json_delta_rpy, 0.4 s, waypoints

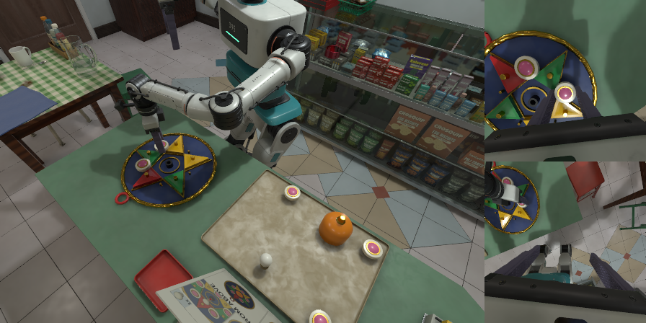R 332 -138 321, 0 0 -100, -17 -99 0, 128. L 520 88 41, -1 0 -100, -22 -98 0, 51. Base. Camera 568 815 731, -32 -55 -77, -87 49 1

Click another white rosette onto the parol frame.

{"right": {"position": {"x": -0.3, "y": 0.1, "z": 0.1}}, "left": {"position": {"x": -0.1, "y": -0.1, "z": 1.9}, "rotation": {"roll": -0.3, "pitch": 0.1, "yaw": 0.0}, "grip": 0.52}, "base": {"forward": 0.0, "left": 0.1, "turn_left": 0.0}}
